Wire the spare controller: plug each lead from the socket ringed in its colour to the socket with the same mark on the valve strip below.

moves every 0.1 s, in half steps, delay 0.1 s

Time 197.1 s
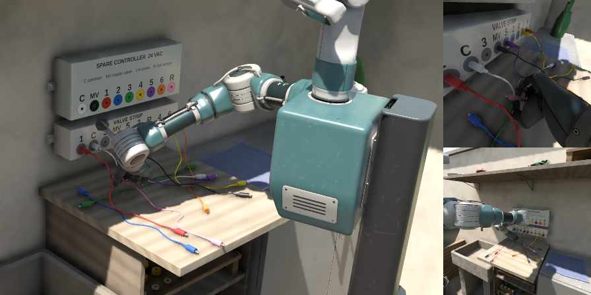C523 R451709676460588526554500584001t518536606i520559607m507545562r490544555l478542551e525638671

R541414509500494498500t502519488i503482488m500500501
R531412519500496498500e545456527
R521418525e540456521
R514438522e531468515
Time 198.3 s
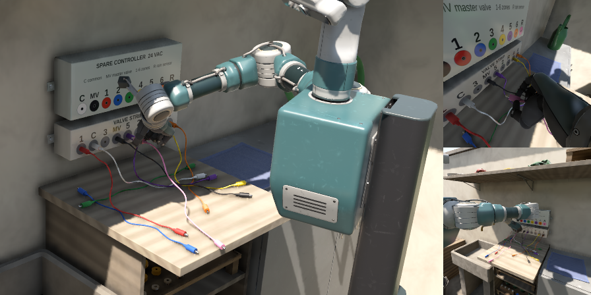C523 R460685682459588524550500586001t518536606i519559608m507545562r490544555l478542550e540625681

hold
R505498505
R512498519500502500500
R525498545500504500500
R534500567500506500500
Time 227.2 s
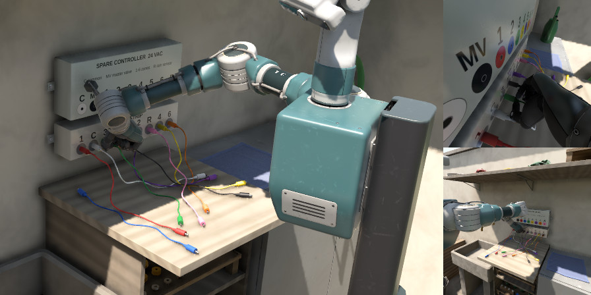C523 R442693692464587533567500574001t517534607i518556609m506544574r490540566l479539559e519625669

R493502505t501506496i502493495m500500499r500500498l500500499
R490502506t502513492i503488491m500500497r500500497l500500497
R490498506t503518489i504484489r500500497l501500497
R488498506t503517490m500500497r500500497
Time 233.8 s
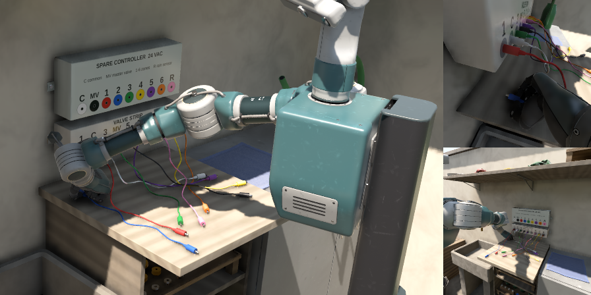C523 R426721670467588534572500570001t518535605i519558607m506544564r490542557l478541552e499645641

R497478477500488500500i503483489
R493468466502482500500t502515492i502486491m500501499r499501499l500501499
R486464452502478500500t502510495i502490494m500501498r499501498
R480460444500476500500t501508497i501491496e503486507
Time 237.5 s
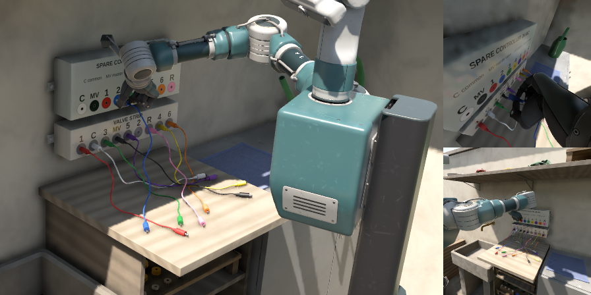C523 R451663686459588524551500586001t519535606i519558608m506545563r490544555l478542551e535609677

R551570563498512502500e545530520
R542572559495510503500e539534517
R533574555493510505500e528536512
R523570550493512505500t501510495i501491495r500500501e517526506
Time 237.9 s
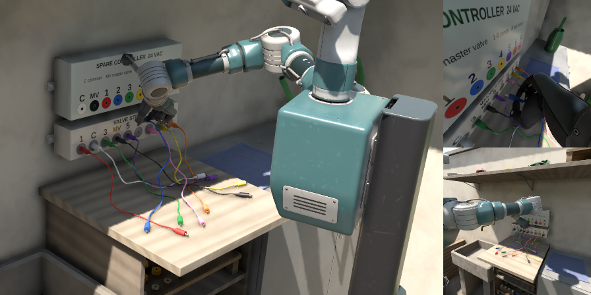C523 R462679701461588525558502582001t519535606i519558608m506545563r490544555l478542551e545616682

R515562544495512505500t502512494i502489494
R500544535497510505500t502511494i502490494
R490526524499510504500t502512494i502489494
R489516514t501508496i501492495r500500499
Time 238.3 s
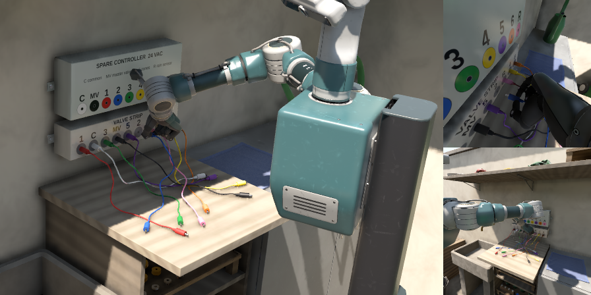C523 R465692711459588525564508576001t518536606i519558608m506545563r490543556l478542551e547622683

R490506506500504500500
Rt500509496
hold
R502500498
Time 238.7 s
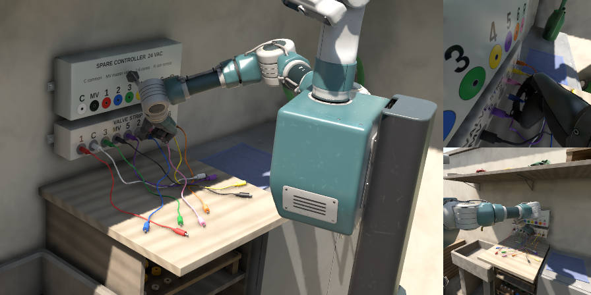C523 R463694714460588526567509574001t518536606i518558607m506545563r490543556l478542551e543624682

hold
hold
hold
R500498498
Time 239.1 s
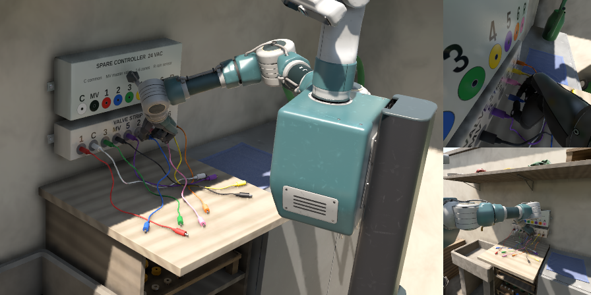C523 R463695714460588526567509574001t517536606i518558607m506545563r490543555l478542551e543624682

R498496500500500498500
R496496501498502498500
R493496503
R493496505498502498500
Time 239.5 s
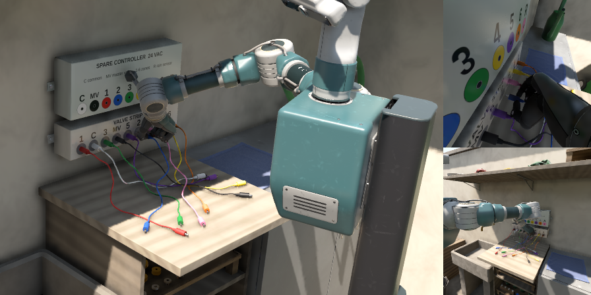C523 R462694714461589526567508573001t517536606i518558607m506545563r490543555l478542551e542624682

R493496503
R495498503
R498498502
R498498502502500502500t502510495i502490495
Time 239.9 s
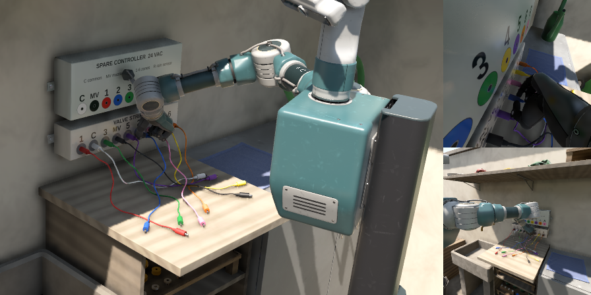C523 R461694715462589525568508573001t517536606i518558607m506545563r490543555l478542551e540624681

R496498501t502513494i502488494
R496498501t502515492i503486492
R495498503t503517491i504484491
R493498503t503518489i504482489
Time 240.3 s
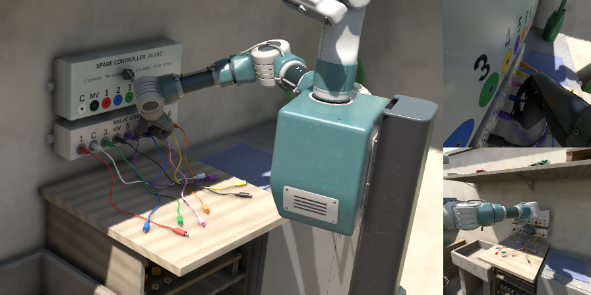C523 R460694716462589526568508573001t517536606i518558608m506545563r490543555l478542551e540624681

R493498505t504520488i504481487
hold
R493498505502498502500
hold
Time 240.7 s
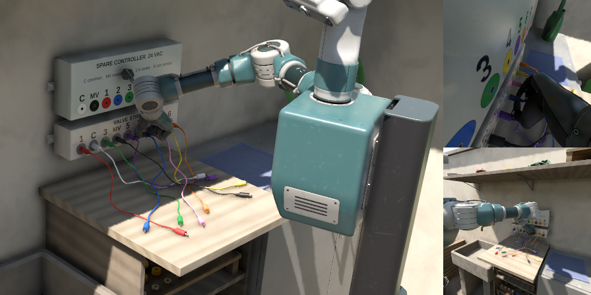C523 R460694716462589526568508573001t516536606i518558608m506545563r490543555l478542551e539624680

R500500498500500500500
hold
hold
hold
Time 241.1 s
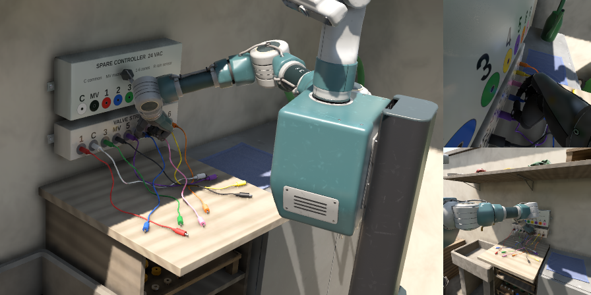C523 R460694716462589527569508572001t517536606i519558608m506545563r490543555l478542551e539624680

R498498500
hold
R498498500500496502500
hold
R496496501
R493498503
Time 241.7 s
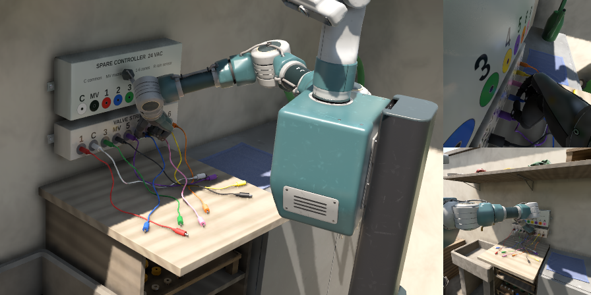C523 R460694716461588526568508573001t517536606i518558608m506545563r490543555l478542551e540624681

R493498505
R490498506
R490498508
R500500498500500500500
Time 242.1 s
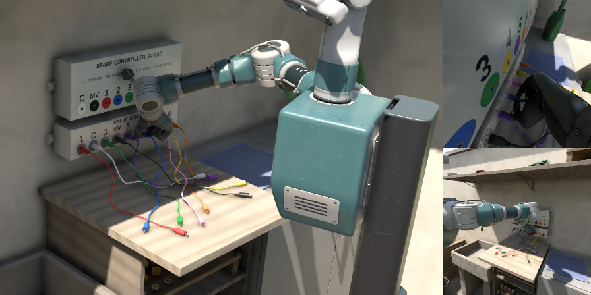C523 R460694716462589526568508573000t517536606i518558608m506545563r490543555l478542551e539624680

R500498498500498500500
hold
hold
hold
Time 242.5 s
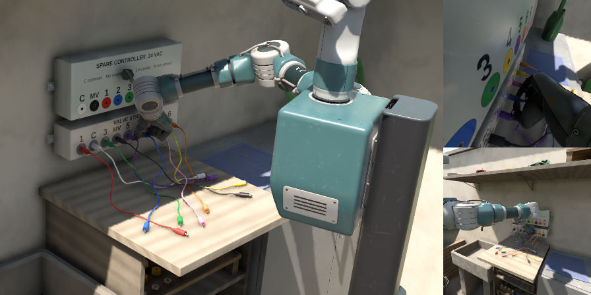C523 R460694716462589526568508573000t517536606i518558608m506545563r490543555l478542551e540624681

hold
R500496498t502516491i503485491
R503496497502498500500t501506497i501494497
Rt500499500i500501500
R503496495502498500500t500498500
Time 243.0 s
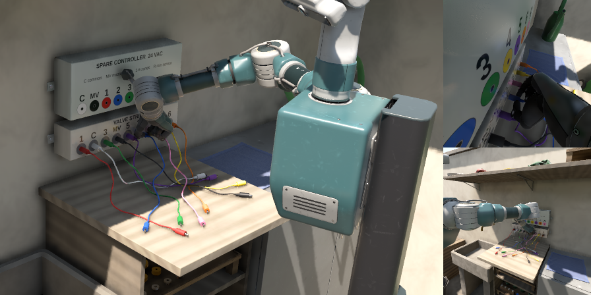C523 R460694716462588527568507573001t517536606i518558608m506545563r490543555l478542551e540624681

R506496491504498499500t500498500i500502500
R511496488509498496500t500498500i500502500
R513498487509498496500t500496501i500503500
R511500488509496498500t500503501i500497500m500498512r500497511l501497509
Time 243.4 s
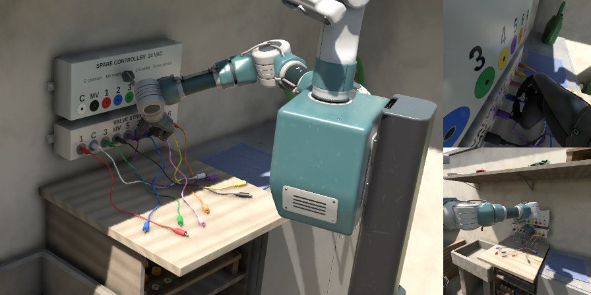C523 R461693715463588530567503574006t517533606i518561608m506545563r490543555l478542551e541624681

R508502494i500495500
R501502496502500498500i500494500
Rt501503499i501494499m500501502r500500502
Ri501494499
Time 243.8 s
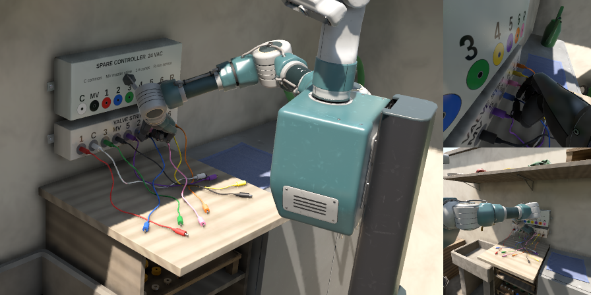C523 R462694714463587532566500575000t517536607i518557608m506543574r490540566l479539560e541624681

Rt500497499i500499499
R500496498t500503497i501494496m500500499r500500499l500500499
R498496500t501509494i502491494m500500497r500500497l501500497
R496496501t501506497i501494497
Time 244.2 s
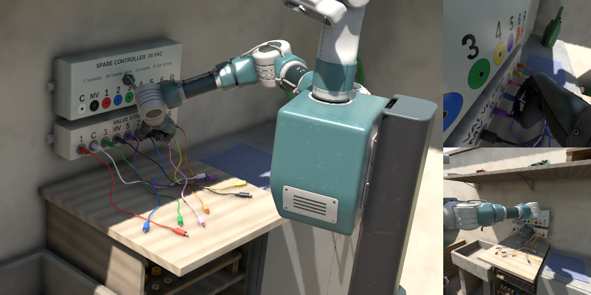C523 R462694714463587532566500575000t518536606i519554607m506543573r490540565l479539559e541624681

R491496504t501507497i501492496m500500497r500500497l501501497
R487498505t501509496i502490495m500500497r500500497
R484498507t501510495i502489494m500500497l500500498
R484496507t502512494i503487493m500500497r500500497l500500498
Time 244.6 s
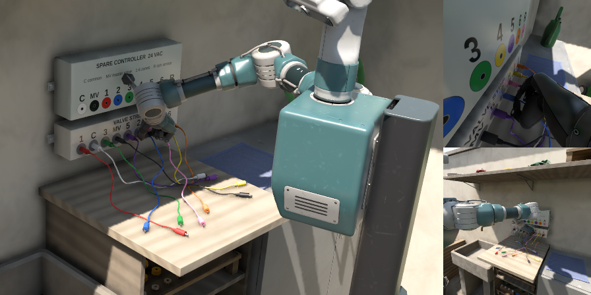C523 R462694714464587532567500575000t518537605i519554607m506544569r490540562l479540556e540625681

R484496507t502514492i503486491m500500497l500500498
R485498503t502516491i503484489m500500497r500501497l500501498
R485498503m500500497l500501498
R487498505i504483489r500501498l500501498
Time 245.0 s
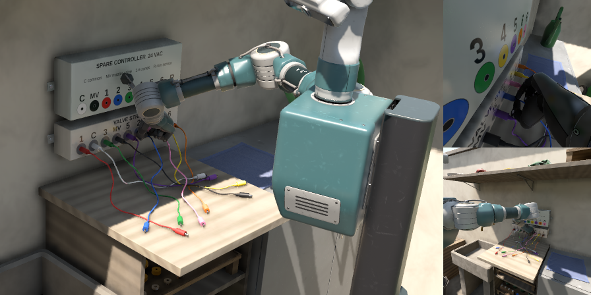C523 R461694715464587532567500574000t517538605i519554608m506544565r490541558l479540553e539625680

R486496507m500501498r500501498
hold
R484496507
Rr499502499l500501500
R483496504
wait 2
R485496505t502513492i503485490m500500501r500500501
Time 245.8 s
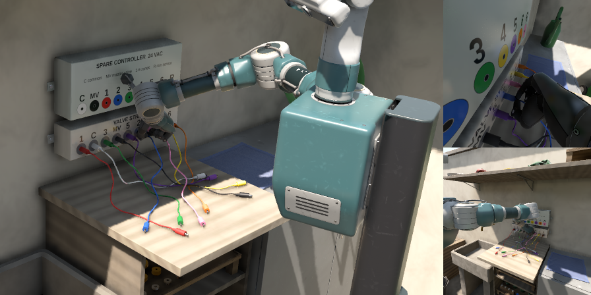C523 R461694715464587532567500574000t517538606i519554608m506545563r489543556l478542551e539625680

R487496503t501505497i501495495m500499505r501498503l501498502
R489496502t501496500i500506499m500500507r500499505l501498506
R491496502t501492503i499510500m500499509r500498505l501498507
R496494499t500490504i498510501
R502492498t500490503i499509502r500500502l500499503
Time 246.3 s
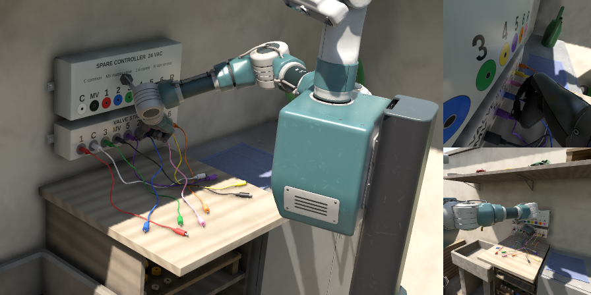C523 R461694715464587532566500575000t518536605i519558606m507544570r490542561l479540556e539625680

R513492489t500493500i500503501m500500502r500500502
R520486476500496500500i500500501r500500502e519488508
R523474460500488500500t500500499i500498500r500500502e529480509
R520470449500482500500t500503499r500500502e534486512
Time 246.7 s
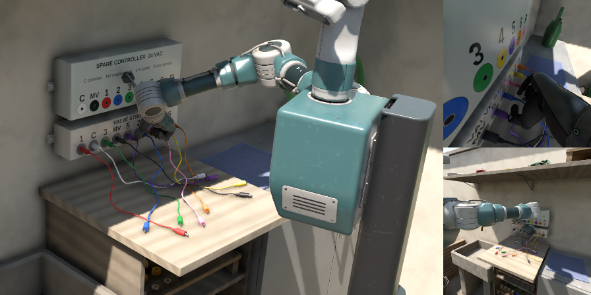C523 R462692714463587532565500576013t518526607i518566608m507543574r490541564l478539559e542624682

R513480462500486500500e526512510
R504492484r500499501
hold
R498496500
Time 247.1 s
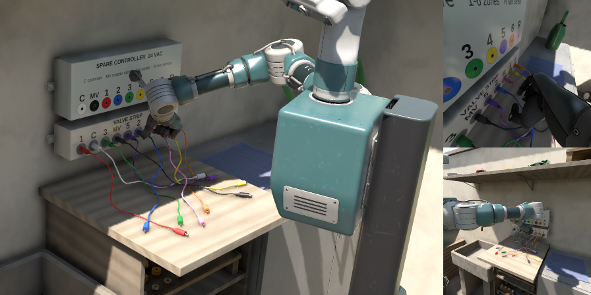C523 R465688707460587528558500581010t518529606i518564608m507543575r490541566l478539559e548623683

hold
R501496496
hold
hold
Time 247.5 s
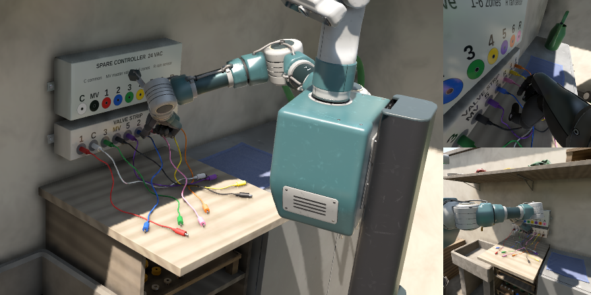C523 R465688707460587528558501581010t518529606i518564608m507543575r490540566l478539559e548623683

R500498498
R500496498
R498496498
hold
R501498496502498500500
R501496496
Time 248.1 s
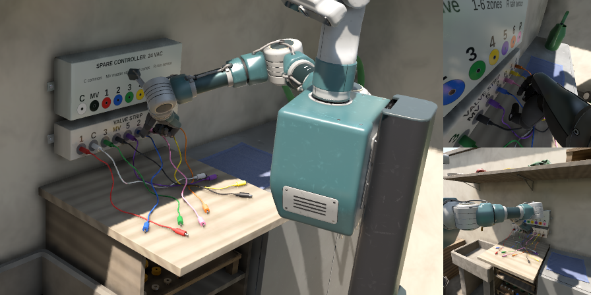C523 R464688707460587528558501581010t518529606i518564608m507543575r490540566l478539559e547623683

R500496498
hold
Re517588498
R500496498e530698478
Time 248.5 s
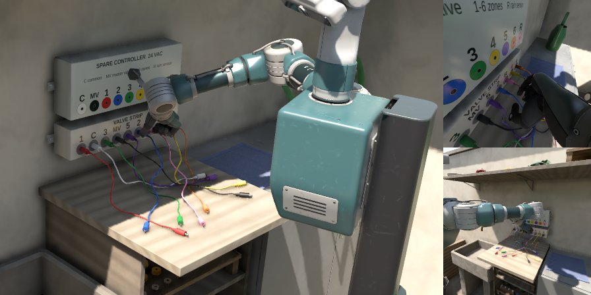C523 R464687707460587529558500582010t518529606i518564608m507543575r490540566l478539559e548623683

R507498504e519770433
R514498511502506500500e489808368
R532504522e477784347
Re479738348
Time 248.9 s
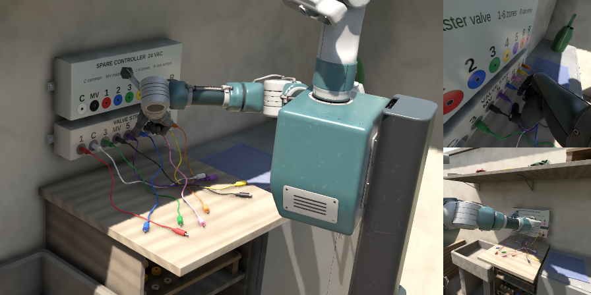C523 R457685702456586526551500586010t518529606i518564608m507543575r490540566l478539559e547650679

Re483688357
R577538540e480636372
Re473582402
R512504503502504498500e465540429
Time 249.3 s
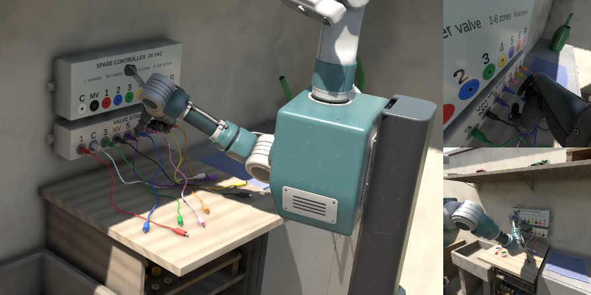C523 R464687706459587527557502582010t518529606i518564608m507543575r490540566l478539559e542682656

Rt500499500i500501500e461526438
R501502469502490500500e484530443
R502504427502470498500
R505514397502454498500
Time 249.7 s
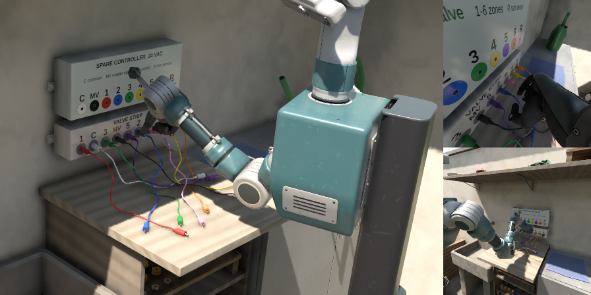C523 R465689705460588526556501583010t518529606i518565608m507543575r490540566l478539559e536690642

R507530387500442500500
R507540389500430500500
R505542395500418498500e602528494
R504540402500410498500e604512513
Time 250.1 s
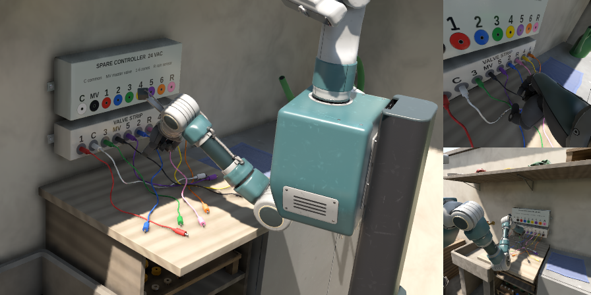C523 R466694682453588508518500598011t518529606i518565608m507543575r490540566l478539559e551699635

R504536411498408498500e598496528
R504532419498408500500
R503528423500406500500
R502526429500406500500
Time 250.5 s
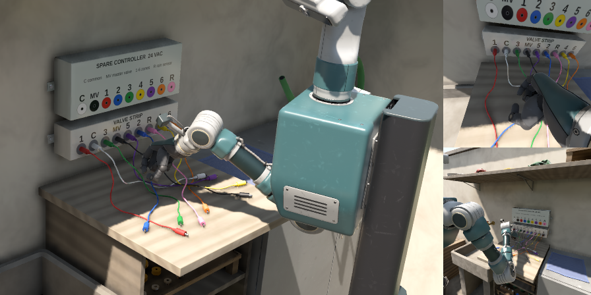C523 R467702662459588478453500588011t518529606i518565608m507543575r490540566l478539559e571699639

R501526433498406500500
R501524439498408500500
R503522443500412500500e481468547
R502524453500426500500
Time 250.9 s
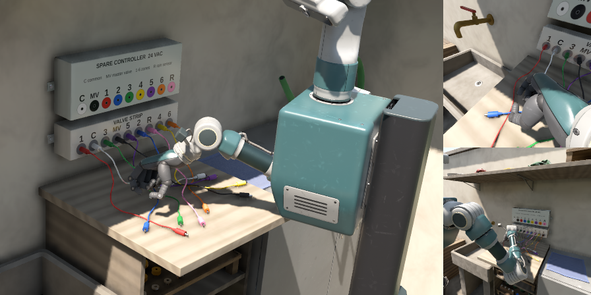C523 R468708647482588457408501539011t518529606i518565608m507543575r490540566l478539559e578691652

R500528465498446500500
R500526480498468500500
R500518490500486500500
R501510496
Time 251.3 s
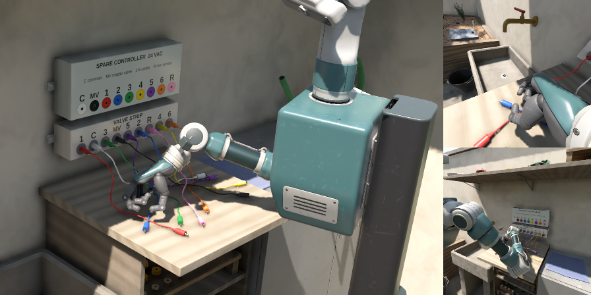C523 R469713639502588452400501498011t518529606i518565608m507543575r490540566l478539559e572689655

hold
hold
hold
R503502495500504500500
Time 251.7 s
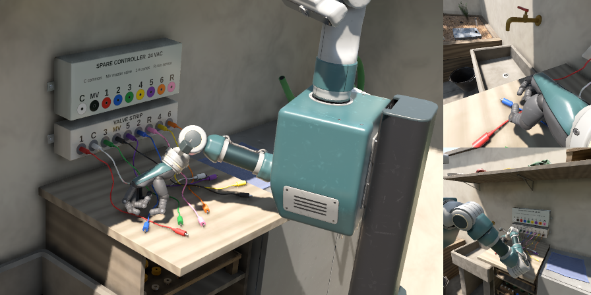C523 R469715638502588453400501496011t518529606i518565608m507543575r490540566l478539559e572689655

R507506487500508502500
R510514482500514502500
R511520478500516500500
R508520483502510500500
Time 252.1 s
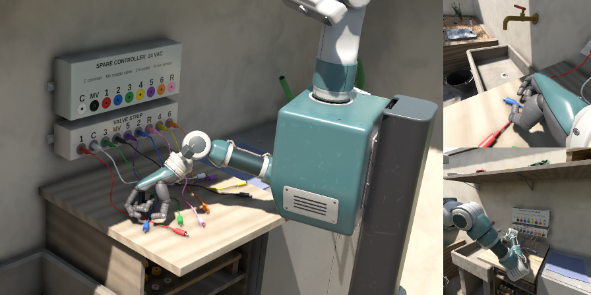C523 R470717636498588453400500504011t518529606i518565608m507543575r490540566l478539559e575691653

R502520490t500502500i500498500
R501516496i500498499m500500499
R501510496i500498500
R500504498i500498499
